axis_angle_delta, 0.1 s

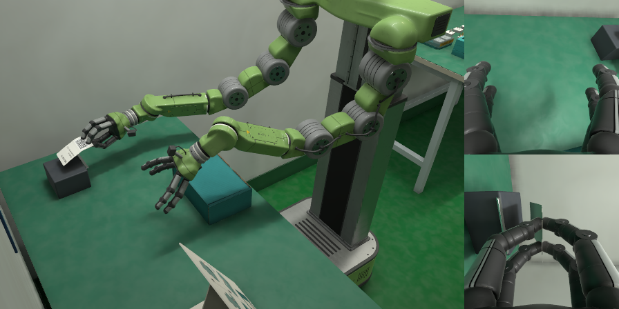R 845 -323 942, 99 15 -9, 9 1 100, 0, tips 18 -4 145, 18 6 146, -18 5 145, -18 -5 145. L 769 24 958, 76 -25 -60, -20 -97 14, 126, tips 18 75 147, 18 -74 147, -18 -74 146, -18 74 147. Base. Camera 1136 932 1830, -45 -65 -62, -83 56 1

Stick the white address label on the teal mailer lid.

right position: -0.1 -0.1 1.1; rotation: 0.09 0.99 0.08 0.6; gripper: 0.0; thumb: 0.0 2.6 -1.7; index: 0.0 -3.6 -2.6; middle: 0.0 -3.4 -2.4; ring: 0.0 3.4 -2.4
left position: -0.1 0.0 0.0; thumb: 0.0 0.0 0.0; index: 0.0 0.0 0.0; middle: 0.0 0.0 0.0; ring: 0.0 0.0 0.0
base: 0.0 0.0 0.0
